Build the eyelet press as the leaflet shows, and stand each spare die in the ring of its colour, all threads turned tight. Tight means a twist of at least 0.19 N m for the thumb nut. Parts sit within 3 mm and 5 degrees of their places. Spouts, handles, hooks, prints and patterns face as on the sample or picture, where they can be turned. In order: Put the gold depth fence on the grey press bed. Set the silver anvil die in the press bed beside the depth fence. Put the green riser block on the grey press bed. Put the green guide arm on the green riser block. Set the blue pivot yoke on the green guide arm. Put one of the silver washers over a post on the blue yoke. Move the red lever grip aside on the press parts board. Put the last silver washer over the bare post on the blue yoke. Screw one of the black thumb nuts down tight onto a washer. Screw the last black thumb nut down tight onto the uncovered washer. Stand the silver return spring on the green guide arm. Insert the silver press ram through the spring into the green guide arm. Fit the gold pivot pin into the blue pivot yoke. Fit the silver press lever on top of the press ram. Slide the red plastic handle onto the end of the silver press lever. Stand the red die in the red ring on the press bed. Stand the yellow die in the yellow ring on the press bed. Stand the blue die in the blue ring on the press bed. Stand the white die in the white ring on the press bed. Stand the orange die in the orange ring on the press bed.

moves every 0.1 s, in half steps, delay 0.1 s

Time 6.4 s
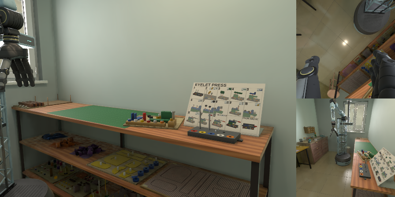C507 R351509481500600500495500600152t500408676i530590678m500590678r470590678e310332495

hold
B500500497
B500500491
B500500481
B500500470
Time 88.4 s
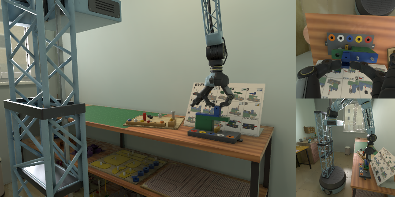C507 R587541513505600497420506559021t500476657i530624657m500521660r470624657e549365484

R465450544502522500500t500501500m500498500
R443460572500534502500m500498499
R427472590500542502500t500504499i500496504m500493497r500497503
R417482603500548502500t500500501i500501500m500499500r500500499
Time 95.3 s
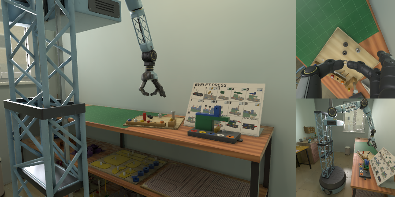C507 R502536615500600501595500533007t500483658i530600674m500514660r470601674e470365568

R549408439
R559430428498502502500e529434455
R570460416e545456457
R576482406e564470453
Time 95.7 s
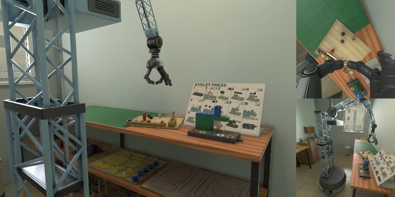C507 R514515601500600501595500532007t500483658i530600674m500514660r470601674e478344556

R580496399
R583500395
R583500397498500500500
R583500397
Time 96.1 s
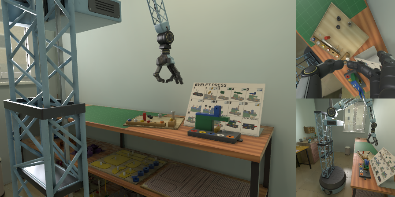C507 R528514582499600500595500532007t500483658i530600674m500514660r470601674e491341547

R583500397
R583500395
R583500395
R580504399
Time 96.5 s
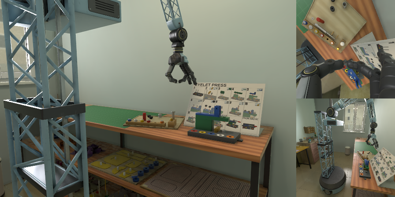C507 R548514558499600500595501532007t500483658i530600674m500514660r470601674e510339531

R576518404
R573536408
R568560415
R562576423
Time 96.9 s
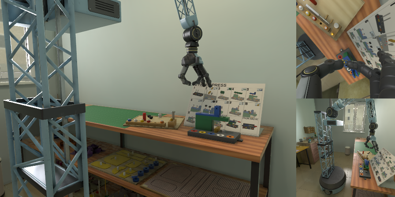C507 R564519538499600500595501532007t500483658i530600674m500514660r470601674e525345518

R557588428
R552592434
R543586443
R533572456
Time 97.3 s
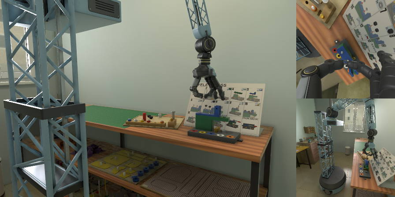C507 R575538523499600499595501532007t500483658i530600674m500514660r470601674e539362509

R519550474
R510530487
R502514496
hold
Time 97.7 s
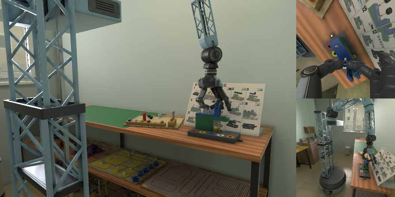C507 R579547518499600500595501532007t500483658i530600674m500514660r470601674e543369506

hold
hold
hold
R500502502
R500506502
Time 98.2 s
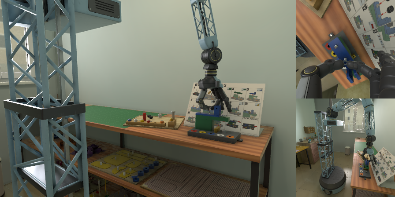C507 R579548518499600500595501532007t500483658i530600674m500514660r470601674e543369507

R500510500
R500510500
R500510500
R500510500
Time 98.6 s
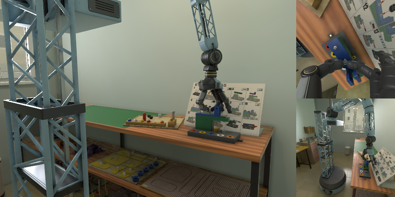C507 R579550518499600500595501532007t500483658i530600674m500514660r470601674e543371507

R500512500
R500512500
R498508500
R500504500
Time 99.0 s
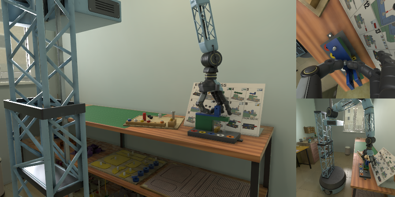C507 R579552518499600500595501532007t500483658i530600674m500514660r470601674e544374507

hold
R500500500
hold
Rt500502499m500497499
R500498500t500499500m500500501
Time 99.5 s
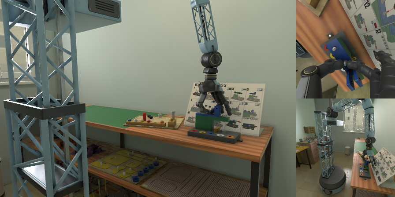C507 R579553518499600500595501532007t500483658i530600674m500514660r470601674e544374507

Rm500501500
hold
Rt500498500m500502499
Rt500498500m500503500
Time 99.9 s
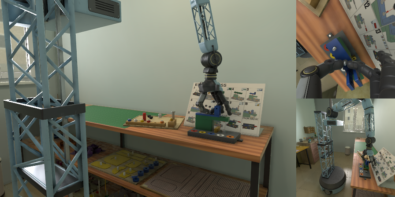C507 R579552518499600500595501532009t500482658i530600674m500514660r470601674e544373507

Rt500496500i500509495m500505500r500509495
Ri500516490r500515490
Rt500498500i500516489r500518488
Ri500515489r500513490
R500492500i500510492r500509492
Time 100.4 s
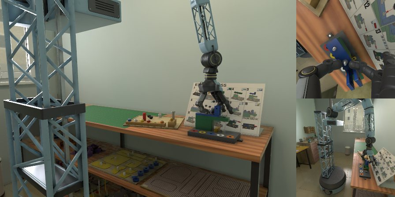C507 R579552518499600500595501532017t500479658i530613666m500519661r470614666e544373507

R498482500i500507495r500504496
R491470507500502500500r500505496
R478464516t500499500i500502498m500501500r500508493
R458468535500504500500t500496500m500504500r500505496
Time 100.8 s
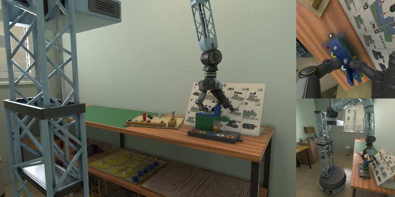C507 R578548519500600500595500531017t500478658i530624658m500519661r470620661e542368508

R433480553500504500500t500492500m500508500r500503497
R413492568500506500500t500491500m500509500r500501499
R400502577500506500500
R396506582500506500500
